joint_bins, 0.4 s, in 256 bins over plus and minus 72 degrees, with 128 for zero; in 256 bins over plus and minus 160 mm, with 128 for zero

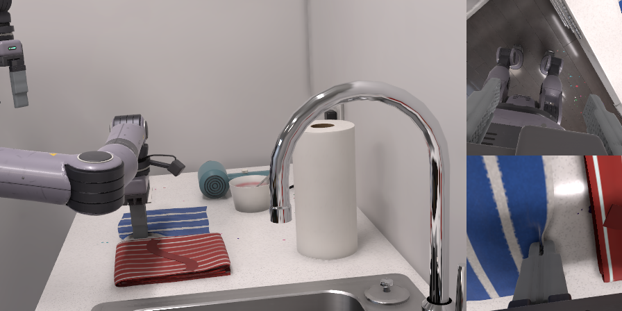R joints 71 65 -70 108 83 -93 -92, 424 -331 13, 3 2 -100, -73 -68 -4, 2. L joints 133 -2 -93 75 133 -97 79, 337 -53 281, 0 0 -100, 0 -100 0, 94. Torso joints 368. Camera -432 -1323 465, 74 63 -23, 64 -77 -7

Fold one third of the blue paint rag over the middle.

132 122 128 123 129 120 129 0 128 128 128 128 128 128 128 255 128
